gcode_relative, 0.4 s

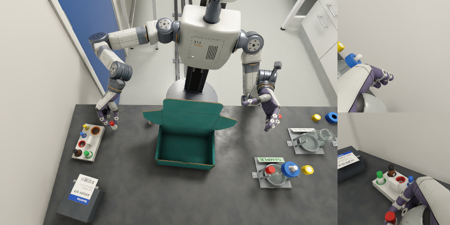R 605 -357 902, 56 32 -77, 50 -86 0, 5, tips 15 32 124, 16 60 125, 7 44 72, -10 40 64, -21 40 58. L 525 207 1035, 71 -70 8, -70 -71 -7, 96, tips 15 12 123, 21 -106 124, 4 -106 125, -13 -107 122, -28 -104 102. Base. Camera 892 -65 1638, -46 -7 -89, -18 98 1

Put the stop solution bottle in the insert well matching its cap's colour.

T1 G91 G1 X36.1 Y-52.6 Z34.1 A0.0 B0.0 C0.0 S0.0
T1 M100 (index) 0.9 -1.8 0.4
T1 M100 (middle) 0.1 0.2 -2.6
T1 M100 (ring) 0.1 0.1 -3.8
T1 M100 (little) 0.1 0.1 -2.6
